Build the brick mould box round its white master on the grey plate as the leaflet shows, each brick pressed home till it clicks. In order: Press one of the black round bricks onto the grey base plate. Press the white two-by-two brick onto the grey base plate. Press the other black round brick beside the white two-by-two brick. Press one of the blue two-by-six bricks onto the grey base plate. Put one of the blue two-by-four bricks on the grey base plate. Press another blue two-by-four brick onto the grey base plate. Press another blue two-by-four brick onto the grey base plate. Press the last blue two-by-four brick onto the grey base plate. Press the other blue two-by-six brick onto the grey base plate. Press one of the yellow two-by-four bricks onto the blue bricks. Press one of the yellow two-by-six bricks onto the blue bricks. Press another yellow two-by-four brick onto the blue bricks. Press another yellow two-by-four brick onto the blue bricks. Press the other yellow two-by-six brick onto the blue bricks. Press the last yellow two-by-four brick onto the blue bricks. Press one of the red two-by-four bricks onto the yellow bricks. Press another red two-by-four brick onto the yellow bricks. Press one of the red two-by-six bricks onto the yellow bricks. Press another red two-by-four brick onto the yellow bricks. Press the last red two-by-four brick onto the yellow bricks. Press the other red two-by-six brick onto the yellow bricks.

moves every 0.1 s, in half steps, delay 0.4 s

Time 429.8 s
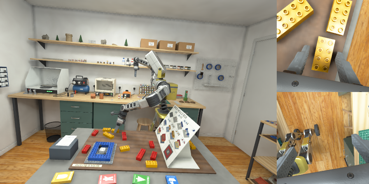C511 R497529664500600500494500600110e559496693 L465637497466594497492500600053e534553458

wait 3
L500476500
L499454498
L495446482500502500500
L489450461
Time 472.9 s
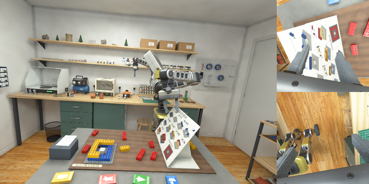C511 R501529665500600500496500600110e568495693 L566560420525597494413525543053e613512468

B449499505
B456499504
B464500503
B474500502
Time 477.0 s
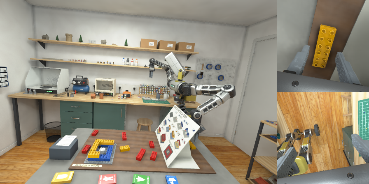C511 R548529666500600500493500600110e610495695 L615633465500600500400500491053e669531470

hold
hold
L500500500500500500460
L500500500500500500460
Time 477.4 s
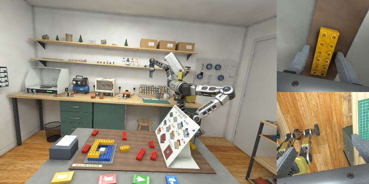C511 R548529666500600500493500600110e610495695 L615637465500600500401500490053e667533469

L500500500500500500460
L500500500500500500469
hold
hold
hold
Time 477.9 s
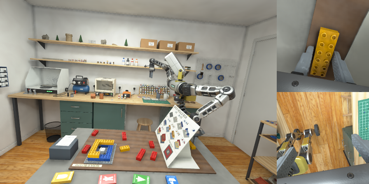C511 R548529666500600500493500600110e610495695 L615637465500600500401500490031e667533469

hold
L500476500
L502450499500502500500e524478526
L508428486503506497500e523464530
L518418466507510492500e517458528
L534422435509510484500e506464516
L545428411512510481500e493476502
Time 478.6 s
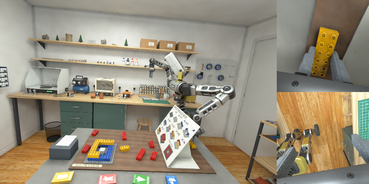C511 R548529666500600500493500600110e610495695 L615632465500600500400500490031e670531471

L547428403513512479500e484482491
L545424405510514480500e479484486
L535410418507514483500e481480488
L524394434506514487500e481476492
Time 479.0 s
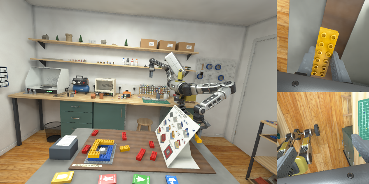C511 R548529666500600500493500600110e610495695 L622614452511599506401511498031e672523475

L513384448503514490500e484474497
L503380455501516496500e486476498
L491386445500520506500e483484493
L482400434500522515500e476494482
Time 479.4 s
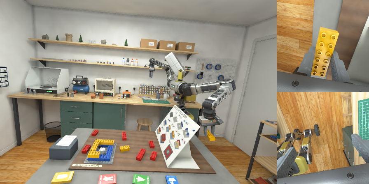C511 R548529666500600500493500600110e610495695 L629594434524596511403523510031e668518473

L486424433500518515500
L495444440500514508500e466490480
L499466460499508504500e470482487
L500482479500504500500e480482496
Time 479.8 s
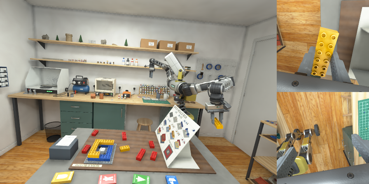C511 R548529666500600500493500600110e610495695 L628569422521597508405519524031e664515471

hold
L501498498
hold
hold
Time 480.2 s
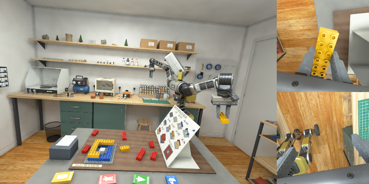C511 R548529666500600500493500600110e610495695 L627560413518598508406515531031e657512468

B501500500
B506500500
B514500499
B524500497
B534500496
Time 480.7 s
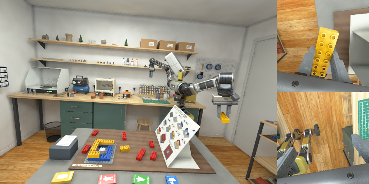C511 R548529666500600500493500600110e610495695 L627560412518598507406515531031e657511468

B543500496
B550500496
B556500495
B560499495
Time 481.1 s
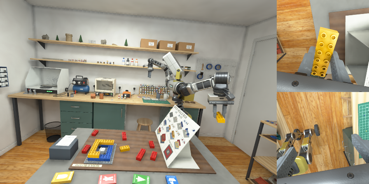C511 R539529666500600500494500600110e601495694 L616560412518598507406515532031e646511467

B564499494
B566500494
B566500494
B565500494
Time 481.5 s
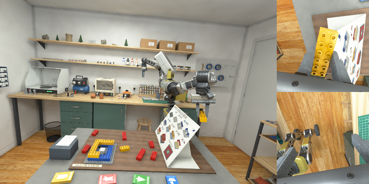C511 R516529665500600500495500600110e578495693 L589560410518598507407515533031e620511466

B562499494
L500500500 B557499495
B552500495
B545500496
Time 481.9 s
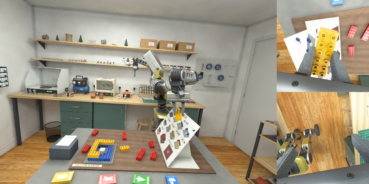C511 R488529666500600500497500600110e551495692 L556560409518598507407515535031e589511464

B537500497
B528500497
B518500498
B508500499
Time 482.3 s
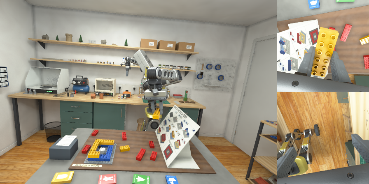C511 R465529667500600500499500600110e529495692 L530560409519598506408515536031e563511463

hold
hold
hold
hold
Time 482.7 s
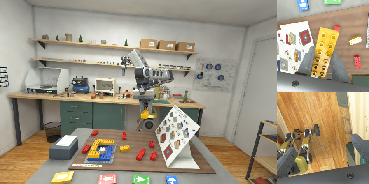C511 R457529667500600500499500600110e521495692 L520560409519598506408515537031e554511463

hold
hold
L486516506499496502500
L469536512499494504500
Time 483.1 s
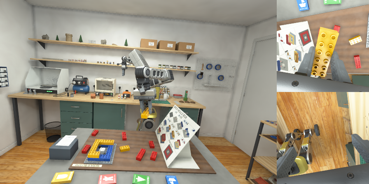C511 R457529667500600500499500600110e521495692 L520560409518598506408515537031e554511463

L449558518499490504500
L432576524498484506500
L423586529496482507500
L418590530495482509500
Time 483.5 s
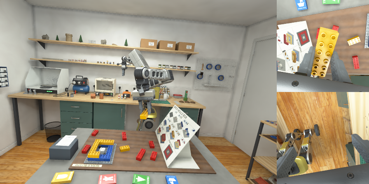C511 R457529667500600500499500600110e521495692 L517564410517598506407514535031e554513462

L418592530495482509500
L420592531495484509500e468536474
L420592531496484507500
L421592529496484507500
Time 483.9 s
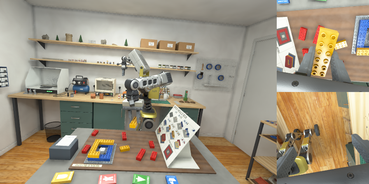C511 R457529667500600500499500600110e521495692 L501582417511599506403510522031e550517458

L423592527496484507500
L425590528496486505500
L441578522496488505500
L460564515494488505500
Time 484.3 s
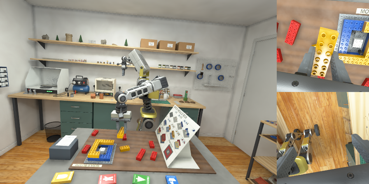C511 R457529667500600500499500600110e521495692 L483603423505600504401505509031e540525452

L479540506496490505500
L491522502
L498508499500498500500
hold
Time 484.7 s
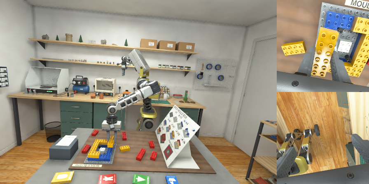C511 R457529667500600500499500600110e521495692 L470621428501600501400501499031e529532449

hold
hold
L501502498
L501506498
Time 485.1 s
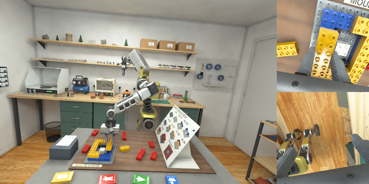C511 R457529667500600500499500600110e521495692 L468624428500600501400500496031e528534448

L501514498
L501520498
L500520500
L499516502
L499512502
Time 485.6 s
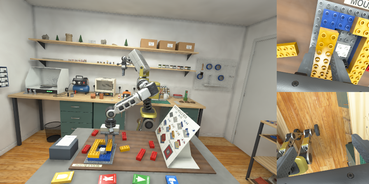C511 R457529667500600500499500600110e521495692 L469625428500600501400500496031e527534448

L501508502
L500508500
L500510500
L500514500
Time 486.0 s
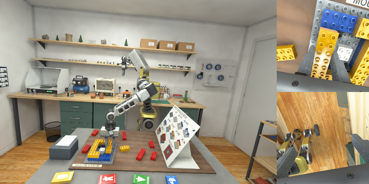C511 R457529667500600500499500600110e521495692 L469629428500600501400500496031e526535448

L500520500
L500528500500500500500
L500534500
hold
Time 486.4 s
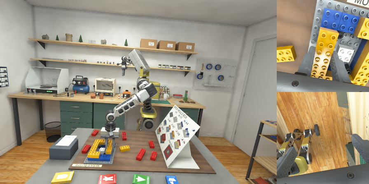C511 R457529667500600500499500600110e521495692 L469630428500600500400500496031e525536448

L500534500
hold
hold
L500518500
